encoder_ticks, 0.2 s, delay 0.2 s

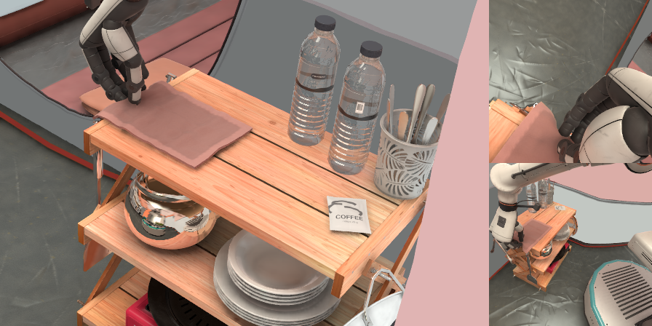R joints -60 70 47 -150 -65 116, 418 639 515, 35 -26 -90, -62 66 -43, 3, tips 22 58 173, 30 81 176, 6 83 176, -18 81 173, -39 84 155. Torso joints 295. Camera 361 -549 1273, 18 78 -60, 98 -15 10
1365,2848,2587,339,1306,3367,3,22,58,173,30,81,176,6,83,176,-18,81,173,-39,84,155,295

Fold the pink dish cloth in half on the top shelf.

1381,2836,2611,388,1319,3313,0,23,61,172,30,78,175,6,82,176,-18,81,173,-39,84,155,295
